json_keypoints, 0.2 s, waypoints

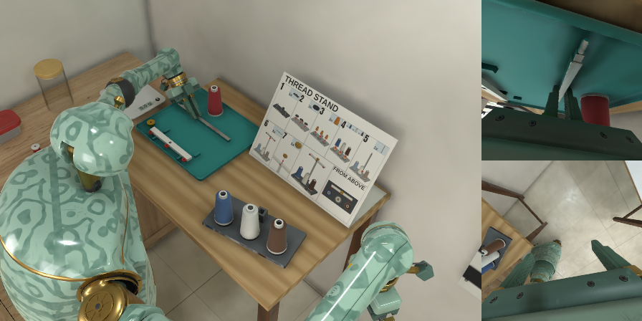R 530 -355 325, 0 0 -100, 0 -100 0, 110. L 416 621 20, 28 -55 -78, 88 47 -1, 11. Base. Camera 168 -726 1236, 20 65 -73, 96 -29 0
{"right": {"points": [530.0, -355.4, 445.4, 529.9, -290.3, 325.5, 529.9, -420.3, 325.4]}, "left": {"points": [381.5, 686.8, 113.7, 429.5, 627.9, 19.5, 401.9, 613.2, 19.8]}, "base": [0.0, 0.0, 0.000]}

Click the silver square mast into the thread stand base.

{"right": {"points": [530.0, -355.2, 445.6, 530.0, -290.2, 325.6, 530.0, -420.2, 325.6]}, "left": {"points": [382.3, 686.5, 127.8, 424.9, 624.9, 33.5, 407.2, 615.5, 33.7]}}
